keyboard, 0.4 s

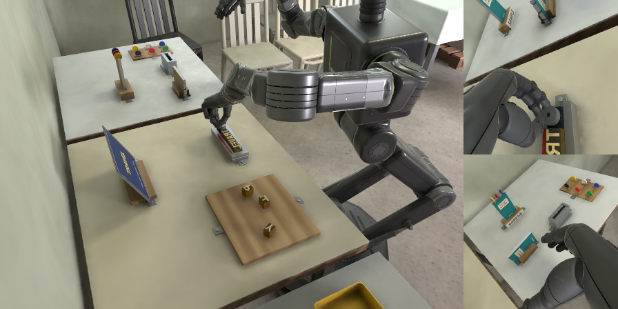R -6 405 1302, -31 66 -69, -77 25 59, 96, tips 15 -12 123, 21 106 124, 4 106 125, -13 107 122, -28 104 102. L -39 641 944, -1 100 -1, 75 0 -67, 2, tips 7 -42 119, 24 -63 126, 7 -55 125, -11 -43 56, -22 -42 51. Base. Camera 694, 0 63 78, 100 0 0

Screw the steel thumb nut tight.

L> d1 s1 e10 x2 thumb 3 -3 0 index 0 0 1 middle 0 3 -1
